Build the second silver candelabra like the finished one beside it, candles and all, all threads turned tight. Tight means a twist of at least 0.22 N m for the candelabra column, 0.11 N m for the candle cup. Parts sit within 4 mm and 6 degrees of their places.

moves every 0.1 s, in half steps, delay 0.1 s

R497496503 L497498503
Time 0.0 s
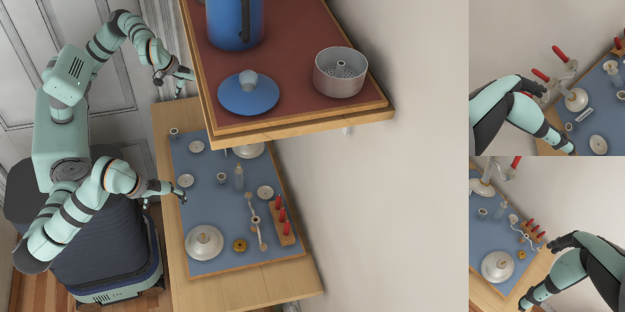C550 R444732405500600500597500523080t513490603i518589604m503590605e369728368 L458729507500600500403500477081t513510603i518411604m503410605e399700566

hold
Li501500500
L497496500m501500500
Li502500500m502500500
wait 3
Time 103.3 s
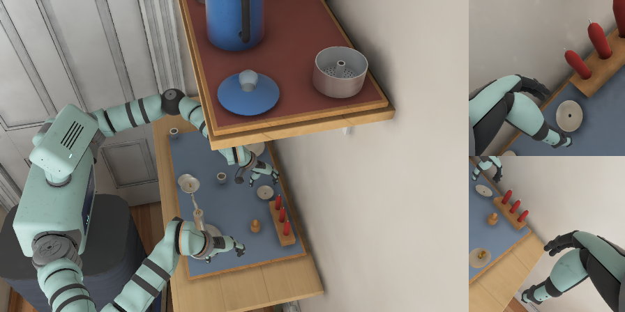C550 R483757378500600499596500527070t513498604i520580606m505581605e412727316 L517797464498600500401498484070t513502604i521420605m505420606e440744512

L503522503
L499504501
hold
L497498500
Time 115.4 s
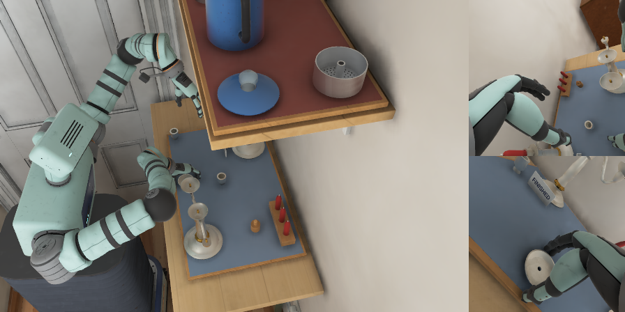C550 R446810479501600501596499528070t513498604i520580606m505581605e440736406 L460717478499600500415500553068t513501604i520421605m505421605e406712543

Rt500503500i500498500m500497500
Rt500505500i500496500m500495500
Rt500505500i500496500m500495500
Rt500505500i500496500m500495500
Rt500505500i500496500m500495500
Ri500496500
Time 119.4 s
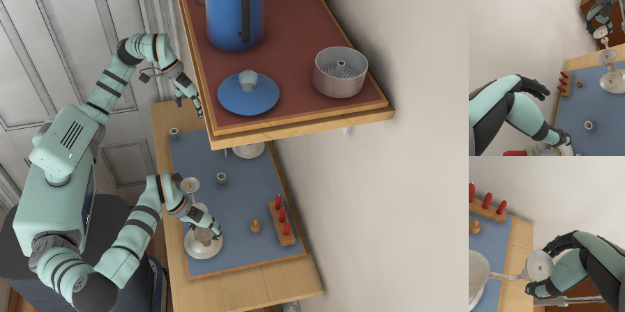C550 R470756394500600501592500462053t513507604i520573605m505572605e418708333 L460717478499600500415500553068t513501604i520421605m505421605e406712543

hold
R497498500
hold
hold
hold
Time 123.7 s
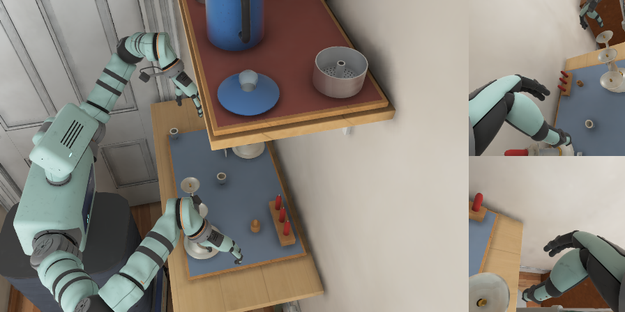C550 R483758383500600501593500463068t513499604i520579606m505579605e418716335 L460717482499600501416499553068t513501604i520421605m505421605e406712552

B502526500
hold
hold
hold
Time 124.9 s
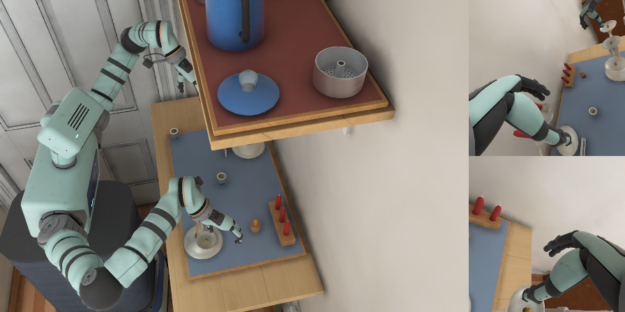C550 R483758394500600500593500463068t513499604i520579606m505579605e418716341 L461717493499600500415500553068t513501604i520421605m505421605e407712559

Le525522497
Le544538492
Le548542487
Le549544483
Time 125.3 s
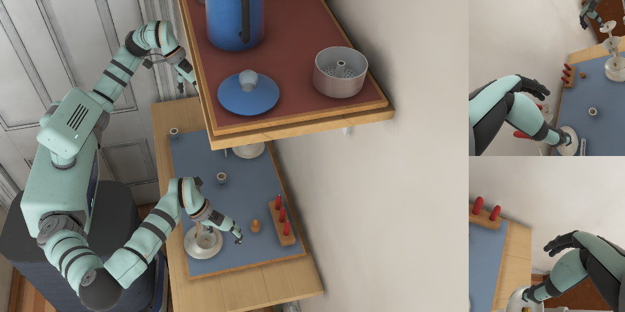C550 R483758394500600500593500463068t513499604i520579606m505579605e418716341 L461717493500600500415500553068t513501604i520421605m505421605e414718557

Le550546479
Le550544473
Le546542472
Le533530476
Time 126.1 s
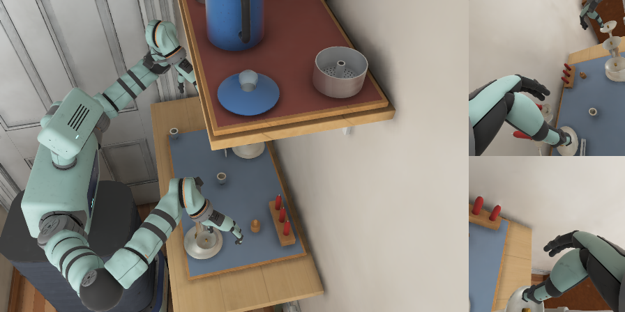C550 R483757394500600500593500463068t513499604i520579606m505579605e418716341 L461717493499600500415500553068t513501604i520421605m505421605e425729551

R503474500508492500500t500498500i500503500m500502500 L489516512500502500500t500498500i500502500m500502500
R516452498517486500500t500492500i500508500m500508500 L481540523500504500500t500492500i500507500m500507500e481534537
R537452496524482501500t500491499i500509499m500510500 L473560535500504500500t500497500i500501500m500501500
R556462490527478501500 L467574543500506500500t500494500i500502500m500502499
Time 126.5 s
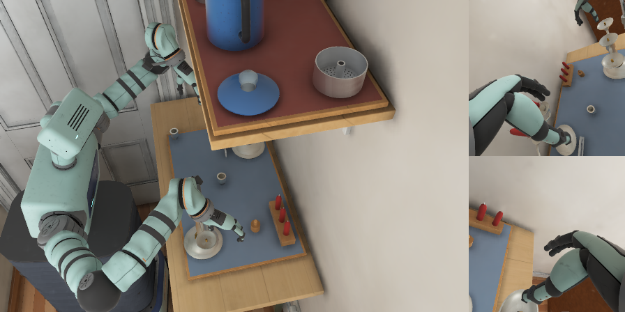C550 R486751394500600509595503469078t513494604i520585605m506584606e417717339 L458724497500600500416500555060t513497605i520425605m505424605e421735559

R566488477527476501500 L466582548500508500500t500499500i500502500m500502500
R563516466528476499500 L466582548501506501500t500496500i500504500m500505500e457578548
R543540455528476499500 L464582546501506501500t500496500i500504500m500505500e456584541
R520556450528476499500 L463582545500508503500t500496500i500504500m500505500e450588535
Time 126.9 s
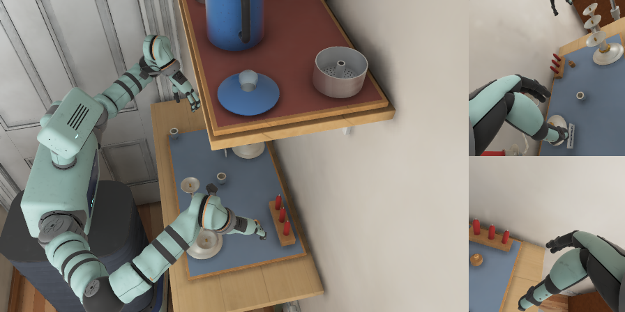C550 R500751389495595529599509489080t513490603i520589604m506590606e418726336 L451742507501600500419501559054t513494605i520427605m505427605e411753570

R493564458530478501500 L463584545501508501500t500498500i500501500m500501500e446592528
R471566472530478501500 L464584546501506501500t500494500i500503500m500503500e445596520
R459566491528476499500 L463584548501506501500t500499500i500501500m500501500e444600510
R453562505528476499500 L466584548501506501500t500496500i500503500m500503500e439600500
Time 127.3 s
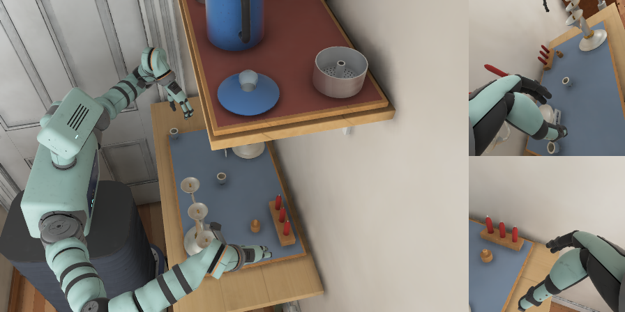C550 R497766382487587548599510509080t513490603i520589604m506590606e411735327 L443762517501600500422501563046t513489605i520430605m505431605e398774575

R451556517528478502500 L466584548501506501500t500502500i500501500m500501500e435600490
R450554527528478502500 L466586548501508501500m500499500
R450550535528476502500 L467584546501508501500t500502500m500499500e423584479
R453548541528476502500 L469582542501506501500e424574475
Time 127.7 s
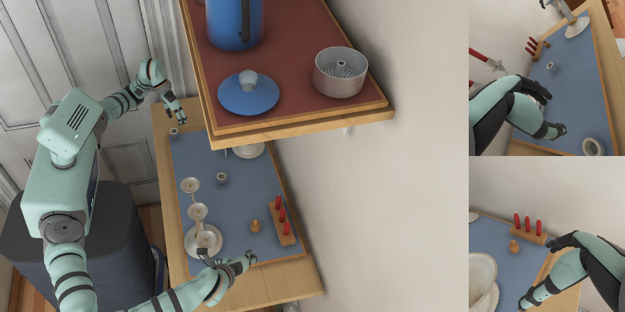C550 R487779387477574563596506528080t513490603i520589604m506590606e406742323 L436781527501600499426501567046t513490605i520432605m505431605e381796571

R453546547528476502500e506558494 L475566532501504501500e444560472
R456544549527476501500e508572497 L484546520e463538478
R459542552527476501500e511580503 L493522510501502501500e481516491
R462540552527476501500e512588508 L497506503
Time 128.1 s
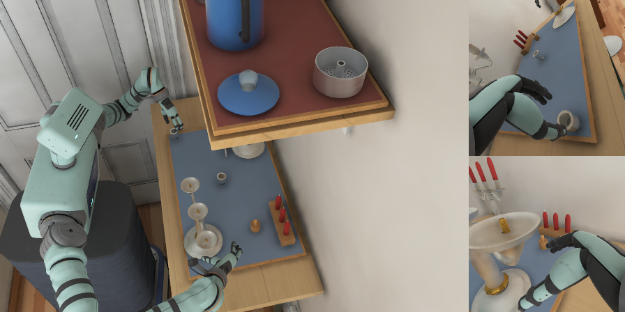C550 R476789398464560572589499545080t513490603i520589604m506590606e407756322 L431794534500600500428500569046t513490605i520432605m505431605e371805567

R466532548521484501500e507576510
R470526540513492501500e503558508
R474520533506496500500e503542508
R480514527e503534508
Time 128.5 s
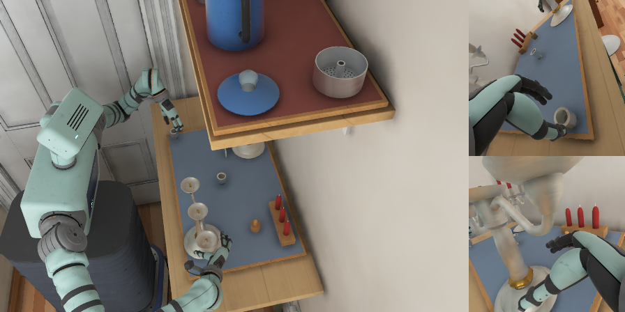C550 R469796408456550575584493554080t513490603i520589604m505590606e407769324 L431795534500600500428500570046t513490605i520432605m505431605e371805567

R482514525e499532507
R484516523e500534508
R484516523e499534510
R485518522e499534510
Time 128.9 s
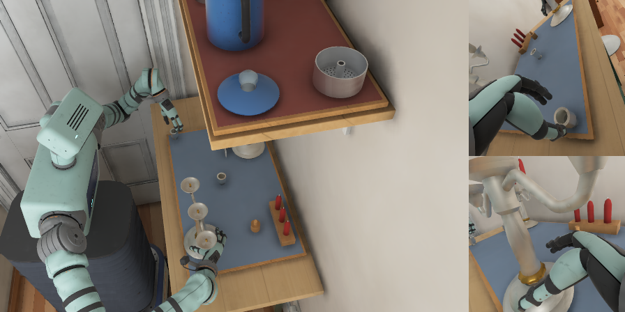C550 R466800413456550575584493554080t513490603i520589604m505590606e407776325 L431795534500600500428500570046t513490605i520432605m505431605e371805567

R488520516e500528508
R490526510
R494526506
R496526502
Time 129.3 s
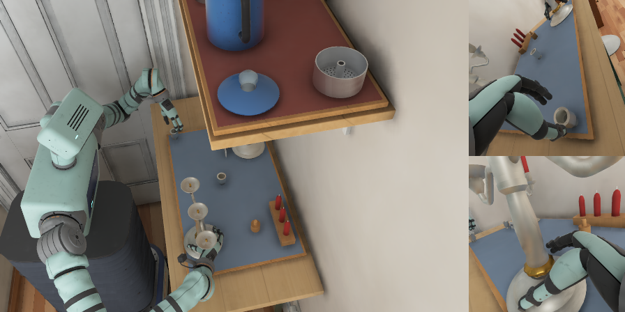C550 R464805417456550575584493554080t513490603i520589604m505590606e406781326 L431795534500600500428500570046t513490605i520432605m505431605e372805567

R497514500
hold
Rm497498500
Rt498500500
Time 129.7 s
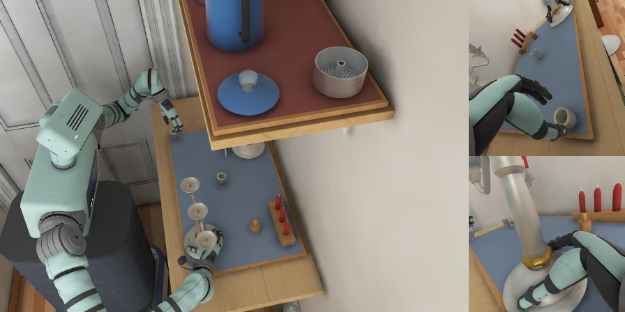C550 R464808417457550575584492554080t514489603i520589604m508591604e406783327 L431795534500600500428500570046t513490605i520432605m505431605e372805567

Rm496497501
R497502500
Rt497500500m495497501 L499496501
hold
Rt497501500m494496501
Rt497501500 L500498500
Rt497501500m494496501
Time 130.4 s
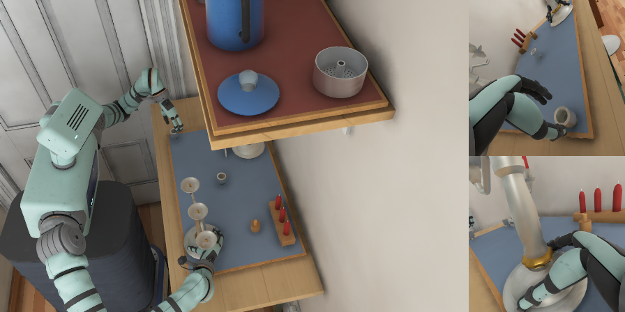C550 R464807417457550575584492554080t514489603i520589604m507591605e406783327 L431795534500600500428500570046t513490605i520432605m505431605e372805567

hold
Rt497501500m494495502 L500504500
Rt496501500m493495502 L500520500
L499528501
L499526501
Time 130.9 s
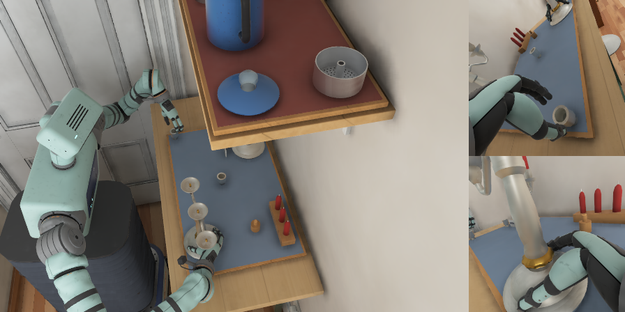C550 R464807417457550575584491554080t513489603i520589604m506591605e406783327 L432798534500600500428500570046t513490605i520432605m505431605e370809564

Rt497502500 L499522499
Rm493494501 L500518497
L500512500
L500504500e503508489
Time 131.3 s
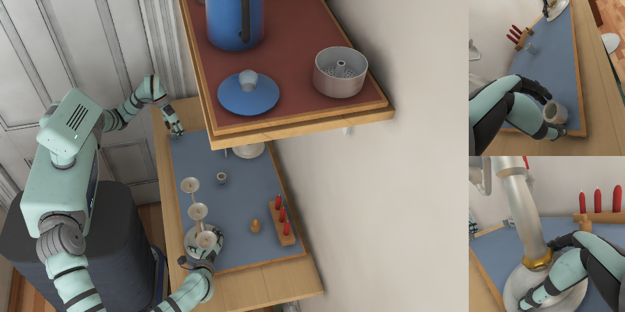C550 R464807417457550576584491554080t513489603i520589604m506591605e406783327 L432803534500600500428500570046t513490605i520432605m505431605e368812561

hold
hold
Lt500494500i500505500m500506500
Lt500489500i500511500m500511500
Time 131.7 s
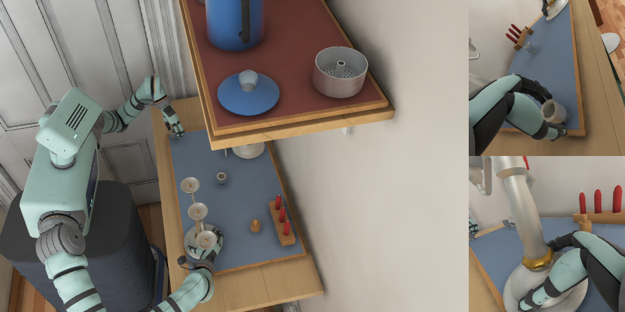C550 R464807417457549576584491554080t513489603i520589604m506591605e405783327 L432803534500600500428500570046t513490605i520432605m505431605e369813560

Rt498503500m494493501 Lt500488500i500512500m500512500
Rt498504500 Lt500492500
Lt500496499i500502499m500502499
Rt497504501 Lt501493498i500503499m500502499
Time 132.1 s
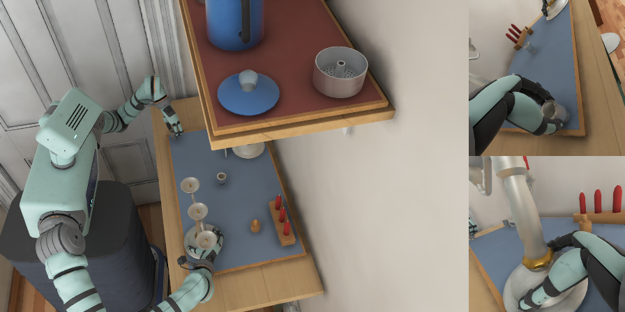C550 R464807417457549576584491554080t513490603i520589604m506591605e405783327 L432803534500600500428500570026t513481605i520442606m505442606e369813560

Rt497505501 Lt501489497i499504498m500503498
Rt497506501 Lt501490498
Rm494492501 L500486497500498500500t500490498i499506499m500506499
Rt497505501 L500464494500496500500
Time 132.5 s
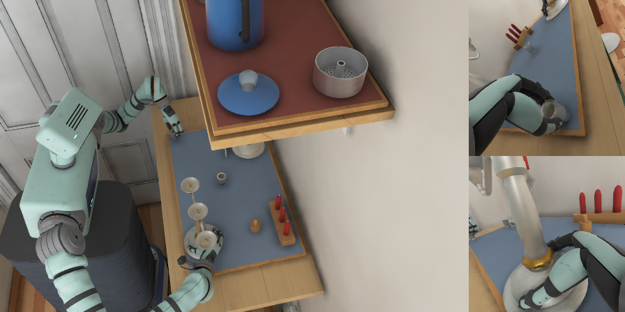C550 R464807417457549575584491554080t513491603i520589604m506591605e405783327 L432803534500600500428500569025t513479604i520441605m505442605e369812561

Rt497504500 L505446480500490500500
L512434456500484500500m500505498e548444540
L515428435500482500500e568432539
Rm494491501 L521432423499480499500e577418535
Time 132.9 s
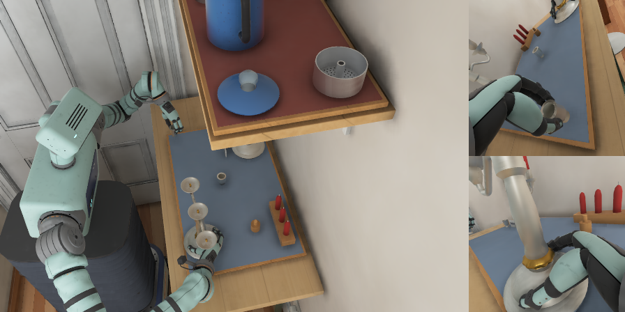C550 R464807417457550575584491554080t513492603i520589604m505591605e406783327 L433791527500600501422499563025t513479604i520442605m505442605e379799570

L522436419499480499500e584408527
L522438416497480500500e591396517
L522440413497480500500e595388502
L523442412499480499500e597390485
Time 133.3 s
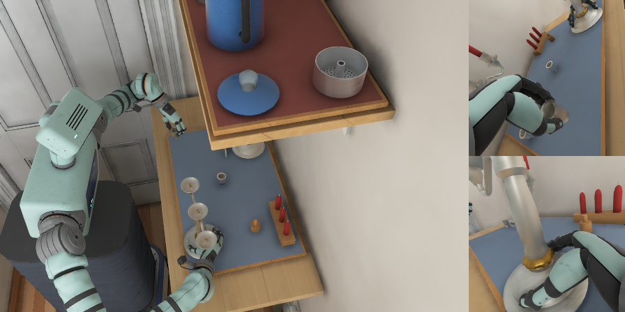C550 R464807417457549575584491554080t514492603i520589604m505590605e406783327 L438778510499600501413499550025t513479604i520442605m505442605e399775574

Rm494491501 L523444412499480499500e597392465
L522444410499480499500e596400448
Rt496503500m494490501 L523446409497480497500e590408431
L524446407499480499500e583412419
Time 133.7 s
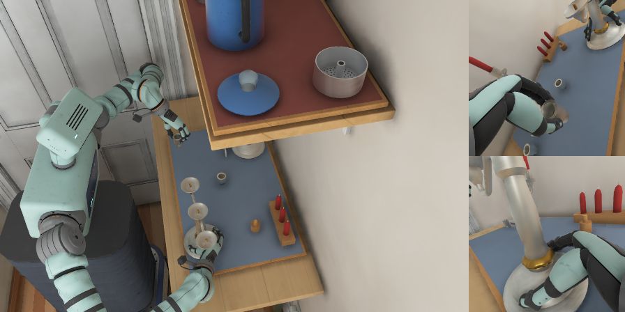C550 R464807417457549575584491554080t514492603i520589604m505590605e406783327 L444766491500600501406499535025t513479604i520442605m505442605e419751563

L522448407497480500500e571418408
L522450407499480499500e558424407
L523452406499480499500e547428401
L524454405499480499500e536434401
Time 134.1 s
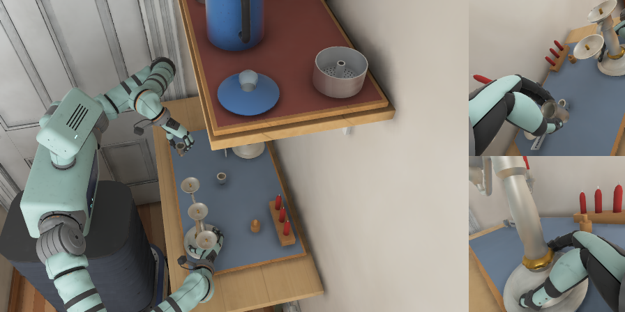C550 R464807417457549575584491554080t514492603i520589604m505591605e406783327 L449756471499600501402499520025t513479604i520442605m505442605e432733543

Rm494489502 L524454405499480499500e526438397
L523458403499480499500e516444393
L523462403500482497500e510456394
Rt495503501 L523466403500482497500e503464392
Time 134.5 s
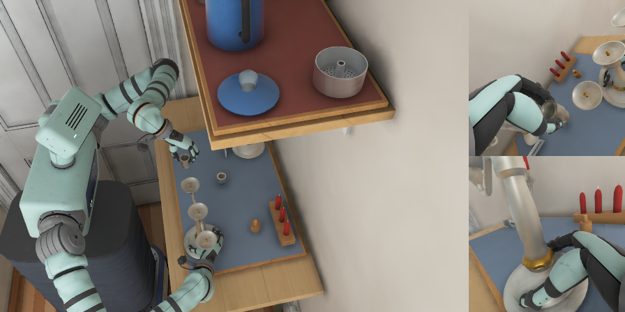C550 R464807417457549575584491554080t513493603i520589604m505591605e406783327 L455746450499600501400499504025t513479604i520442605m505442605e436719520

L524470402499480499500e496470388
L526478400499480499500e490480386
Rm494489501 L523498406499480499500e489496390
L519522416500482497500e490514403
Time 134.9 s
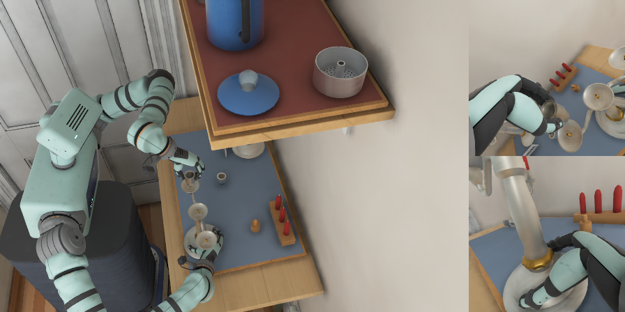C550 R464807417457549575584491554080t513492603i520589604m505590605e406783327 L461741428499600500401499488025t513479604i520442605m505442605e433714495

Rm494488501 L514538439500486497500
Rt495503500 L506546470499490499500
L500538492
hold
